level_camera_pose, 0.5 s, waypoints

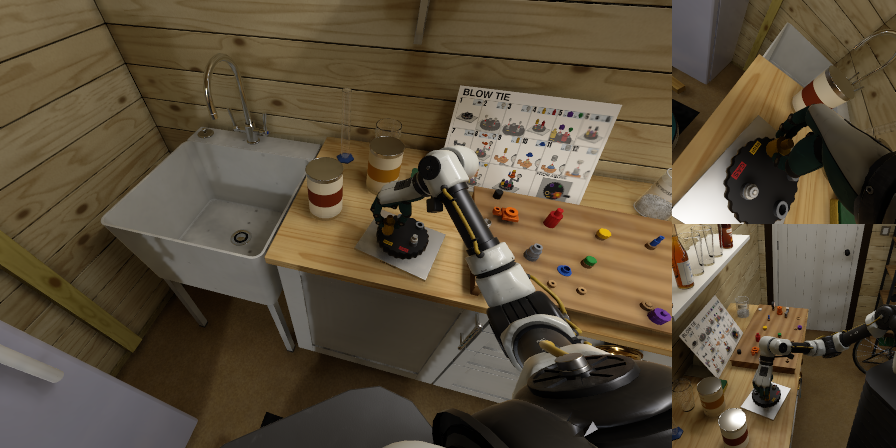R 134 559 504, 0 100 0, -94 0 35, 22, tips 15 28 124, 24 64 125, 6 66 126, -10 41 64, -21 40 58. Base. Head -21 48. Camera 1548, 0 75 67, 100 0 0
R534640376500600500406500535022t500500500i500500500m500500500r500500500l500500500 B500500500 E500500

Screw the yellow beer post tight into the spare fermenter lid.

R533640376500600500486500599007t502514496i498492498m499489496r500500494l500500496
